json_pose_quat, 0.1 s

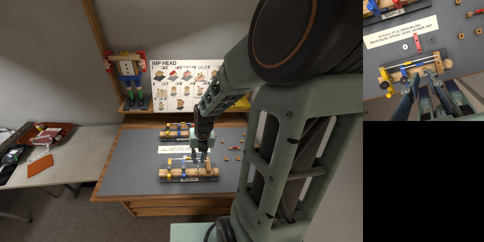R 357 46 1010, -1 0 -100, 0 -100 0, 25. Base. Camera 2 133 1588, 73 -2 -68, -2 -100 0
{"arm": {"position": [0.357, 0.046, 1.010], "rotation": [0.001, -1.000, -0.002, 0.004], "gripper": 0.025}, "base": [0.000, 0.000, 0.000]}

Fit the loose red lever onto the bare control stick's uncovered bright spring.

{"arm": {"position": [0.401, 0.046, 1.002], "rotation": [0.001, -1.000, -0.002, 0.005]}}
